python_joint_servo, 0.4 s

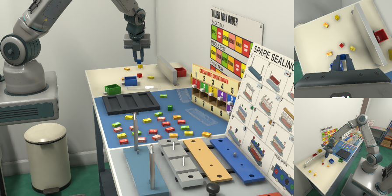R joints 29 39 54 113 -24 30 -39, 536 179 104, 12 37 -92, 95 -30 0, 17. Torso joints 505. Base. Camera 206 -1472 558, 20 91 -36, 97 -22 -3
arm.servo_j([0.507, 0.685, 0.940, 1.978, -0.412, 0.516, -0.678])
arm.gripper.move(0.017)
torso.move(0.505)
base.move(0.000, 0.000, 0.000)

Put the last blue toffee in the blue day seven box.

arm.servo_j([0.687, 0.719, 1.019, 2.132, -0.446, 0.469, -0.866])
arm.gripper.move(0.012)
